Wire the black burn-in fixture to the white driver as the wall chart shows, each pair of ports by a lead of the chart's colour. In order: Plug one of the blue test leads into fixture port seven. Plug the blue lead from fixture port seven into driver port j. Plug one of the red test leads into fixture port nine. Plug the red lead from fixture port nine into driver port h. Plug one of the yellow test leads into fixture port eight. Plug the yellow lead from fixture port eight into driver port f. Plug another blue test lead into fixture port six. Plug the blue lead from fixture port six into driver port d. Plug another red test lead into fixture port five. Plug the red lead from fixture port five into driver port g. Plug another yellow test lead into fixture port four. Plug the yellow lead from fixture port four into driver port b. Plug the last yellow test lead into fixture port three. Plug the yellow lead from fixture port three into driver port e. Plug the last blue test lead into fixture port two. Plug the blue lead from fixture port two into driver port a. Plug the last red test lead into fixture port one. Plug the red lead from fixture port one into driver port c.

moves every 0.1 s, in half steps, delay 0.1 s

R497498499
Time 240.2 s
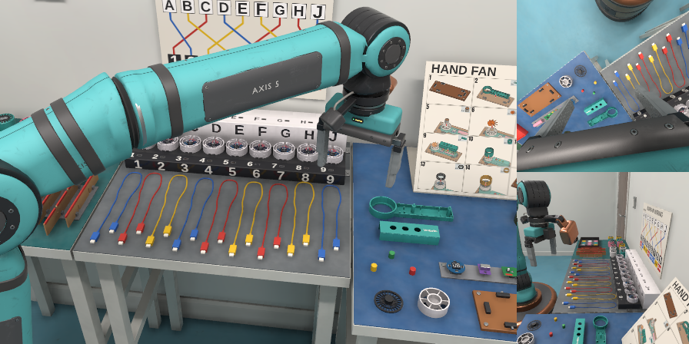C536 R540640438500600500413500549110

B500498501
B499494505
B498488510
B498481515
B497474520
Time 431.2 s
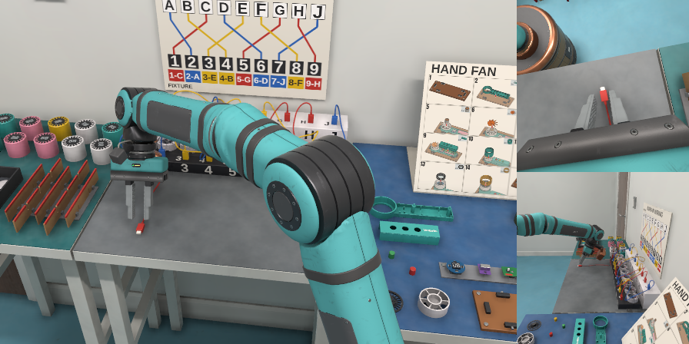C536 R436697474496588454400500509024

R502526499
R502512499
hold
R502498499500500500476
hold
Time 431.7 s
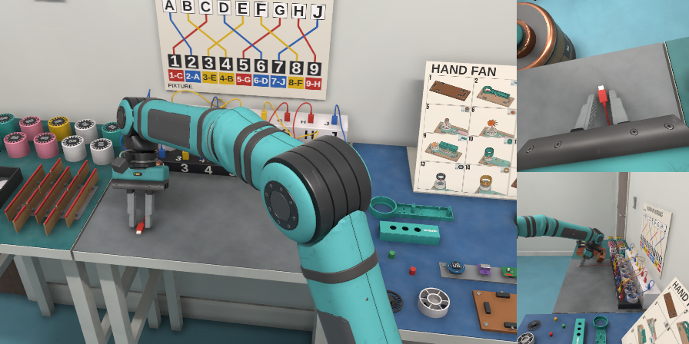C536 R436701474496588453400500509022

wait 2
R502494499501500502500
R504474509510500501500
R507450522521502499500
R512432540533502496500
R517426556542502495500
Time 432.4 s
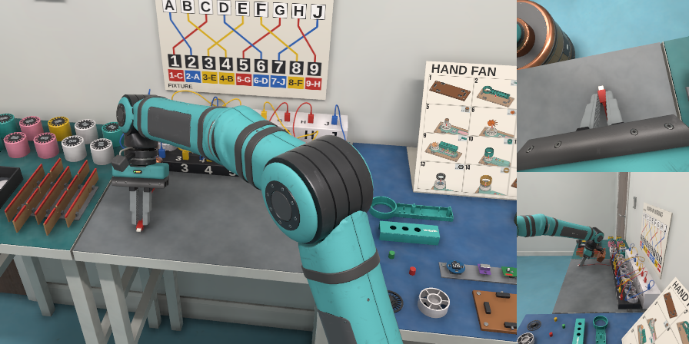C536 R436699475496590456400500509013

R523430569546500494500
R525436576548500493500
R528442580549502492500
R529444581551502494500
R529442581551502494500
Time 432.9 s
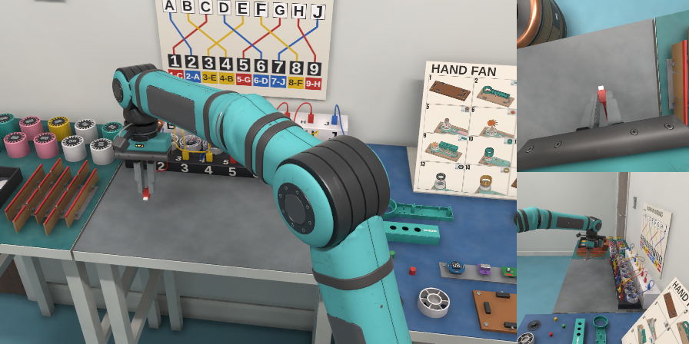C536 R439686488499599484401501510013

R530440583551500494500
R528442584551500494500
R528446584551500494500
R529450586551502494500
R530456588551502494500
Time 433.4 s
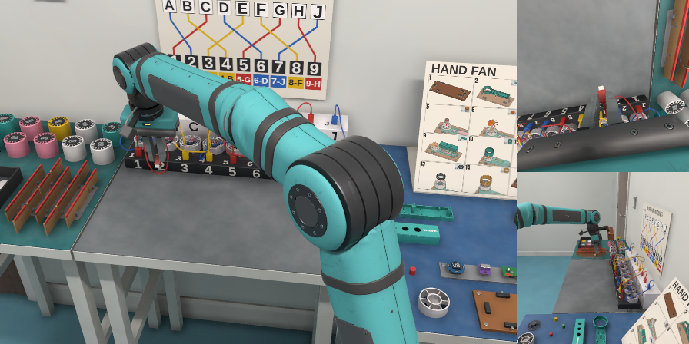C536 R444676504502599517401501511013

R531464592549502492500
R532474594549502492500
R531480596551502494500
R532488598552500492500
R531490599552500492500
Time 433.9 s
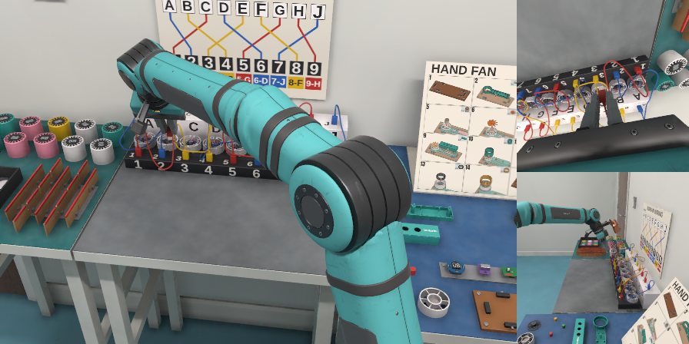C536 R450669522507588547401501513013

R531494599551500494500
R531498599549500492500
R531502599548500493500
R531512599546500494500
R529522596542500495500
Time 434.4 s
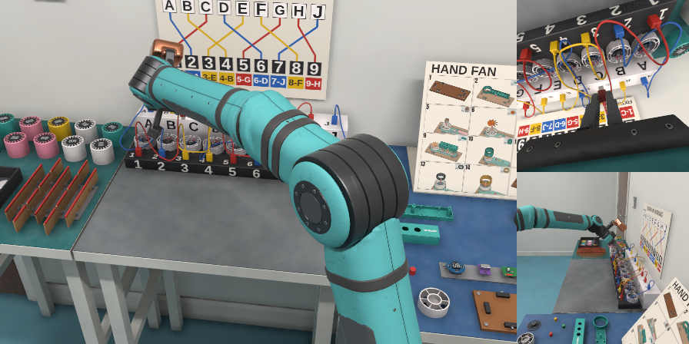C536 R455668541510567573401501514013

R525526586536500496500
R519526571527500497500
R515516545518500498500
hold
hold
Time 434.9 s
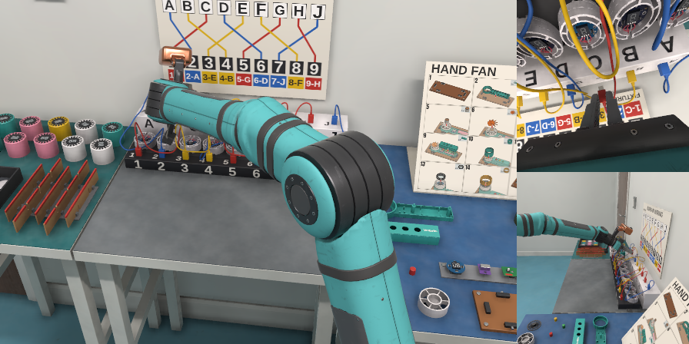C536 R459672558512549586401500514013

hold
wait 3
R499496498
hold
hold
hold
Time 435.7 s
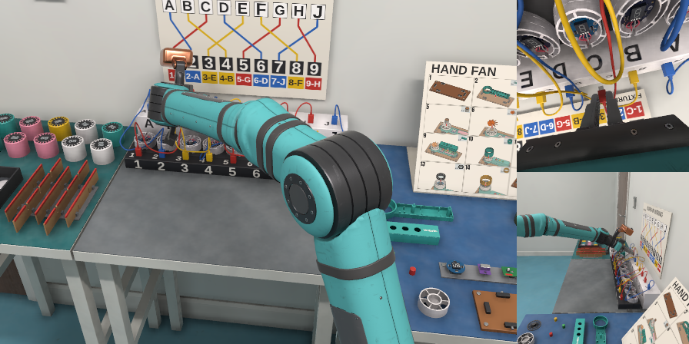C536 R459673559512547587401500514013

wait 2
R501504497
R500512496500502500500
R500516496
R501516497
R502514499
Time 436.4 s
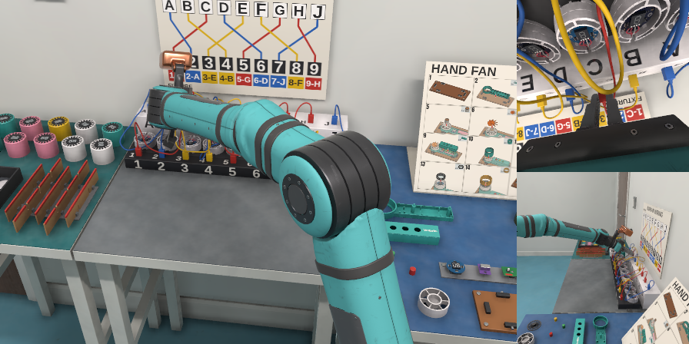C536 R459675558513548587401500514013

R502514499
R502516499
R501518497
R501524497
R501530497
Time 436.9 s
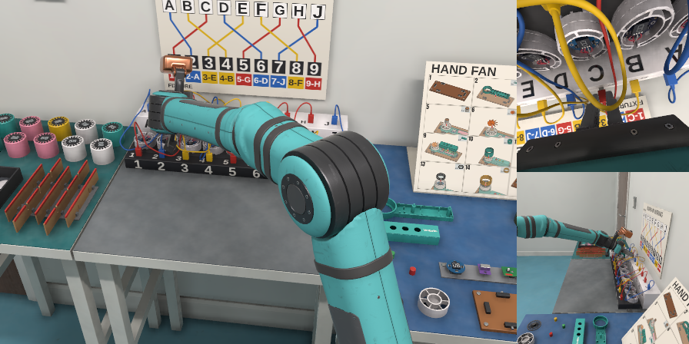C536 R459677558513546588401500515013

R501528497
hold
hold
hold
R502508499
R502496499
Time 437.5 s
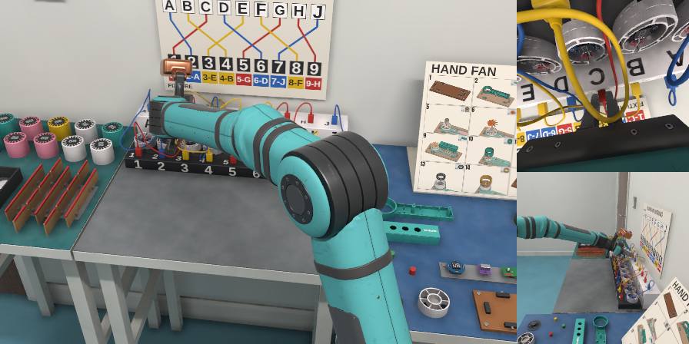C536 R459678558513545589401500514013

R502494499
hold
hold
hold
R501494497500500500511
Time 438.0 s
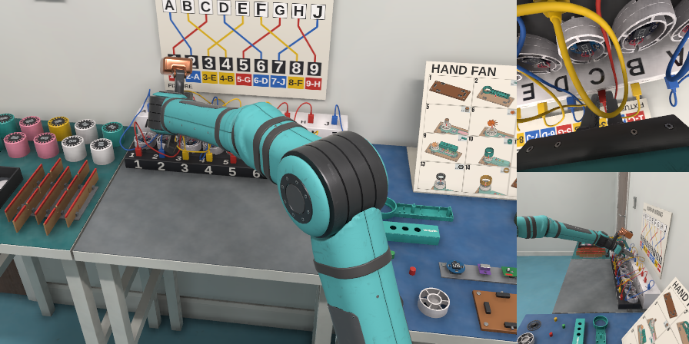C536 R459678558513548587401500515013

hold
R501494497
hold
R501496494
R498486471497500502500
R492474443492500503519
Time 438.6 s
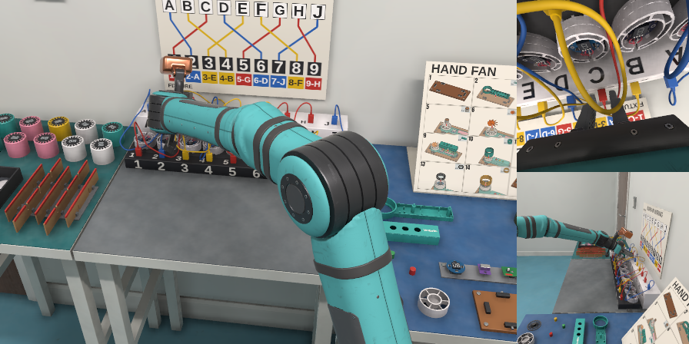C536 R459678558513548587401500515024

R486458409483500504500
R482446388474500505527
R481438374467500504500
R478434367463498505520
R480432365461498506500
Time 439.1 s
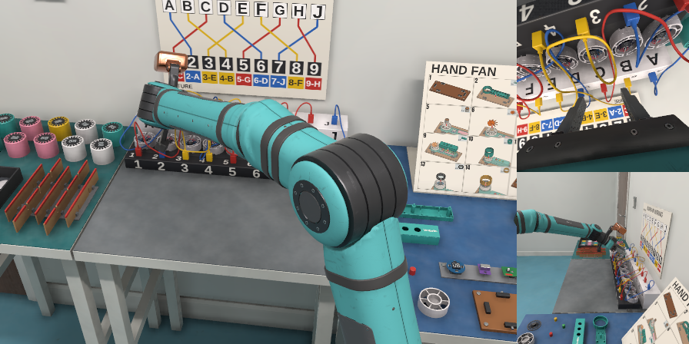C536 R457671542512557581401500515063

R478432367459498507518
R479434368462500508500
R479436375464500507509
R483446392468500506500
R486456416474500505500
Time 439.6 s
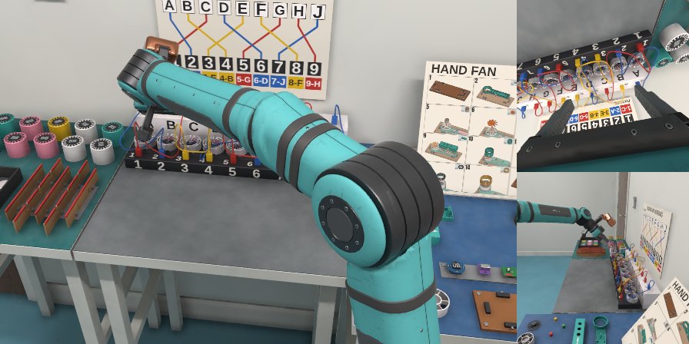C536 R453658517509576565401500514110

R492472448
R497484473491500501500
hold
hold
hold
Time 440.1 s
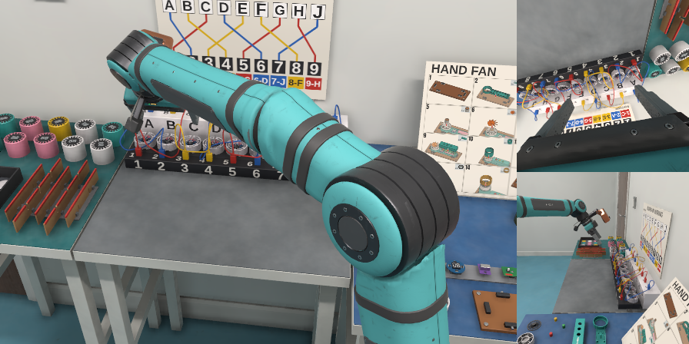C536 R451653506508583556401500514110

hold
hold
hold
hold
hold
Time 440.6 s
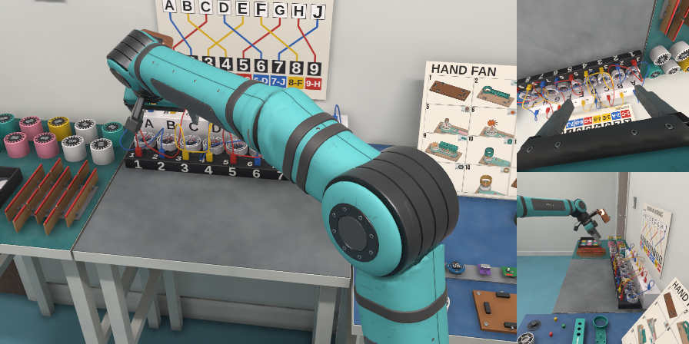C536 R451653506508583555401500514110

hold
hold
hold
hold
hold
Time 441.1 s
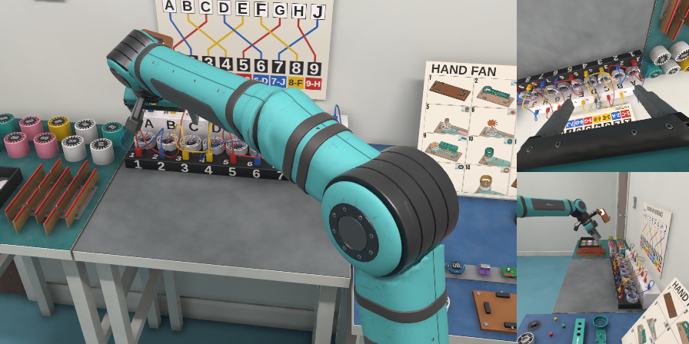C536 R451653506508583555401500514110

done
